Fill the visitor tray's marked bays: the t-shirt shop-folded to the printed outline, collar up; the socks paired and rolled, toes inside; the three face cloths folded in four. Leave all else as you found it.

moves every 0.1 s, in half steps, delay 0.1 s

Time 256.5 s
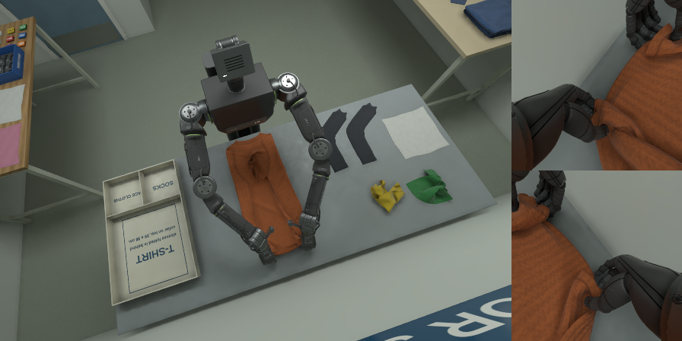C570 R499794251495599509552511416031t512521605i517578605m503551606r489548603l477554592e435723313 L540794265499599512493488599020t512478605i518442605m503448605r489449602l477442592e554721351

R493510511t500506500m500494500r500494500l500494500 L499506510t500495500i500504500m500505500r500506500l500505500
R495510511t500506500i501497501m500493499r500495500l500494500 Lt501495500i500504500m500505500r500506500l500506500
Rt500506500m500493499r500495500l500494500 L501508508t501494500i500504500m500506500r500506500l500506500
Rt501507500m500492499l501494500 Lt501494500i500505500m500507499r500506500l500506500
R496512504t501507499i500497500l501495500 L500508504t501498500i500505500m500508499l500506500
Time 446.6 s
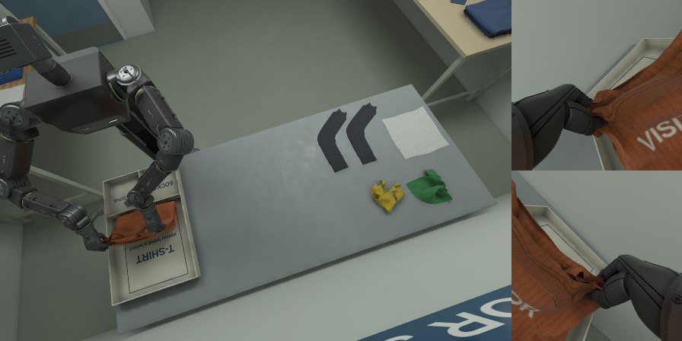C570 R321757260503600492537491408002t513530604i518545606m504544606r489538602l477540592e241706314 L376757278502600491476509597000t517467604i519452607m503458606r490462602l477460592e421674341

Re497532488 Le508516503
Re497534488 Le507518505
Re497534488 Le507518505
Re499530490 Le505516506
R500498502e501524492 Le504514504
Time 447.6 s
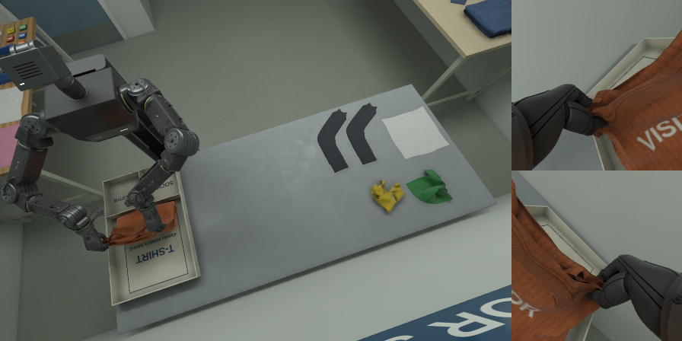C570 R321757260504600492537491408002t513530604i518545606m504544606r489538602l477540592e239717311 L376757278502600491476509597000t517467604i519452607m503458606r490462602l477460592e424679343

L500500502
hold
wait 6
R499498506 L500498504
R497498510 L497498508 B503500500
R495500515 L495498515 B506501500
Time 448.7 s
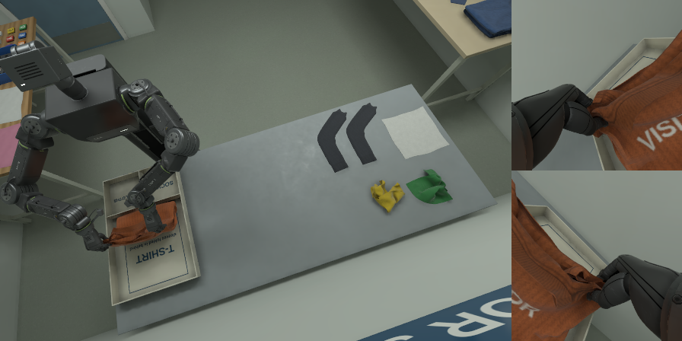C570 R321757261504600492537491408002t513530604i518545606m504544606r489538602l477540592e239718311 L376757278502600492476509597000t517467604i519452607m503458606r490462602l477460592e424680343

R495500513 L493500515 B507501500
R497500510 L497502512 B506501500
R497498510
hold
hold
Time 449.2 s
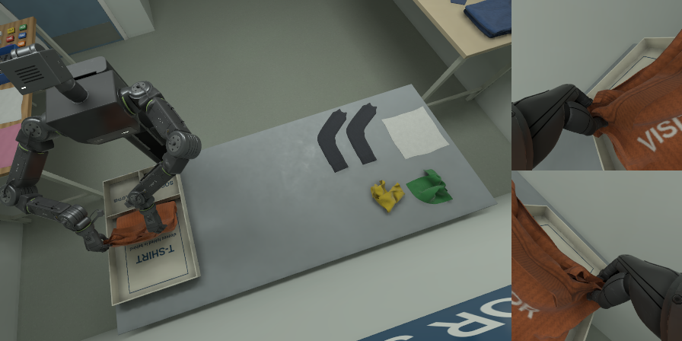C570 R321758260503600492537491407002t513530604i518545606m504544606r489538602l477540592e238718310 L376758277502600492476509597000t517467604i519452607m503458606r490462602l477460592e426680341

hold
hold
hold
hold
hold
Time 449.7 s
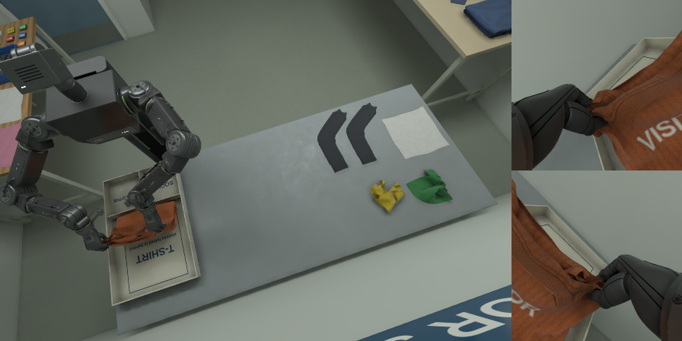C570 R321757261504600492537491408002t513530604i518545606m504544606r489538602l477540592e238718310 L376757278502600492476509597000t517467604i519452607m503458606r490462602l477460592e426680341

hold
hold
hold
hold
hold
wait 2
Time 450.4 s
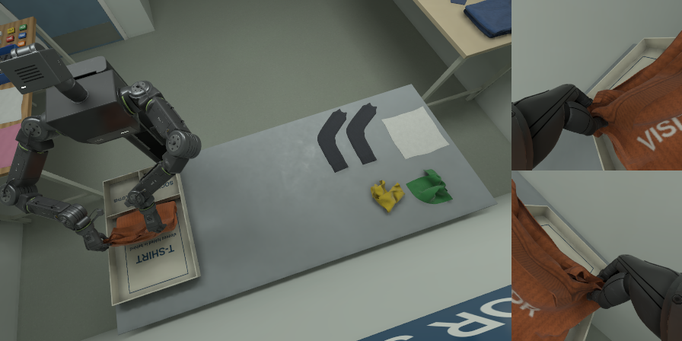C570 R321757261504600492537491408002t513530604i518545606m504544606r489538602l477540592e238718310 L376757278502600492476509597000t517467604i519452607m503458606r490462602l477460592e426680341

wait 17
R496498502 L496498502 B500501500
R492498503 L492498503 B501503500
R486498503 L486498503 B502506500
R482498502 L482500502 B503509500
R476498502 L478500502 B503511500
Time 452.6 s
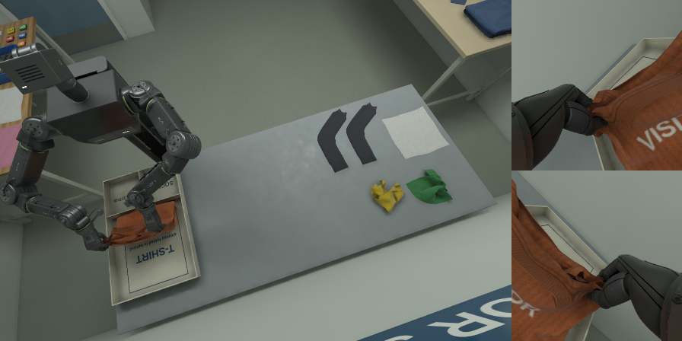C570 R321757261504600492537491408002t513530604i518545606m504544606r489538602l477540592e238717310 L376757278502600492476509597000t517467604i519452607m503458606r490462602l477460592e427680341

R472498503 L472500503 B504513500
R466500503 L468498503 B504514500
R466500501 L464498502 B504514500
R464498502 L464498502 B504514500
R464498502 L464498504e470498481 B504514500
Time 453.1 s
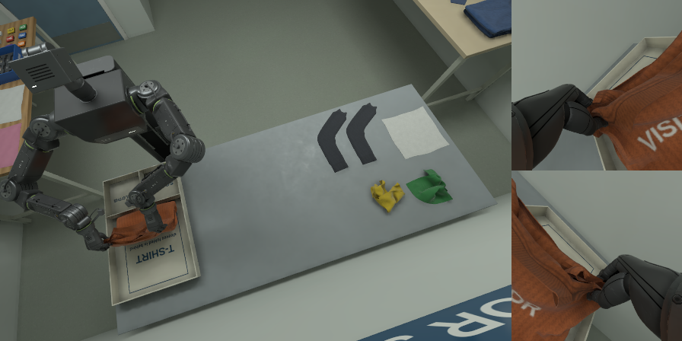C570 R322757261503600492537491408002t513530604i518545606m504544606r489538602l477540592e240715313 L376757278502600492476509597000t517467604i519452607m503458606r490462602l477460592e430681338

R466498501 L468498503e472502483 B504514500
R470498503 L470498503e474502484 B504512500
R474498503 L474498503e483504490 B503510500
R478498502 L478500502e485504491 B502508500
R484498502 L484498502e491502495 B502506500
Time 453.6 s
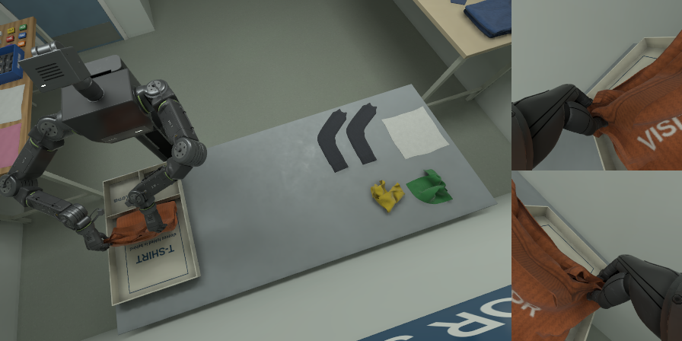C570 R322757261503600492537491408002t513530604i518545606m504544606r489538602l477540592e241712317 L376757278502600492476509597000t517467604i519452607m503458606r490462602l477460592e431682334

hold
R496500504 L496498502
R497500506 L497500506 B502500500
R495498513 L495498511 B505501500
R493498515 L496498517 B508501500
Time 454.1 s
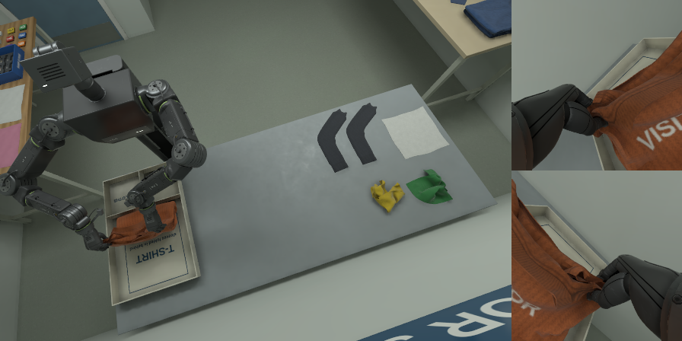C570 R321757261504600492537491408002t513530604i518545606m504544606r489538602l477540592e242711318 L375757278502600491476509597000t517467604i519452607m503458606r490462602l477460592e431682333

R494500519 L494500519 B510502500
R490500523 L490500523 B511502500
R487498529 L487498529 B512502500
R485496534 L485498534 B514502500
R483496534 L483498534e489498495 B515503500
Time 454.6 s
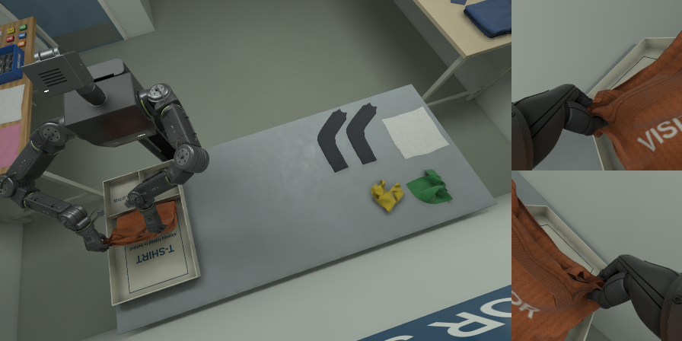C570 R321757260504600492537491408002t513530604i518545606m504544606r489538602l477540592e241710316 L376757277502600491476509597000t517467604i519452607m503458606r490462602l477460592e434682329

R485500534 L483500534 B515503499
R485500534 L485498534 B515503499
R483498536 L483498536 B515503500
R483498534 L483498534 B515503500
R485498532 L485498532 B514502500
